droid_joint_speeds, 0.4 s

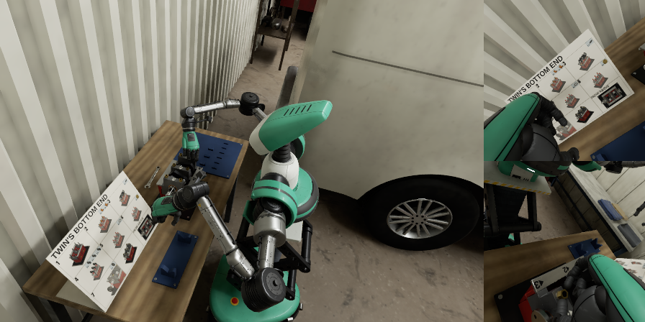R joints 110 47 -99 94 134 -81 -80, 450 -116 181, 2 0 -100, -54 84 -1, 8, tips 17 30 107, 18 63 108, 7 44 74, -10 40 66, -21 39 60. L joints 106 101 -68 134 89 -82 34, 381 340 281, 0 1 -100, -100 1 0, 22, tips 15 -21 124, 15 -72 125, 6 -43 74, -10 -40 66, -21 -39 60. Torso joints 230. Base. Camera 96 935 1112, 9 -77 -63, -96 -23 14

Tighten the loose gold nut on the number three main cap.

[-0.06, -0.57, 0.00, -0.48, -0.09, -0.94, -1.39, 0.92, 0.000, 0.000, 0.000, 0.000, 0.000, 0.000, 0.000, 0.000, 0.000, 0.000, 0.000, 0.000, 0.000, 0.000, 0.000, 0.00, -0.01, 0.01, 0.00, 0.00, -0.01, 0.01, 0.77, 0.000, 0.000, 0.000, 0.000, 0.000, 0.000, 0.000, 0.000, 0.000, 0.000, 0.000, 0.000, 0.000, 0.000, 0.000, -0.001, 0.000, 0.000, 0.000]
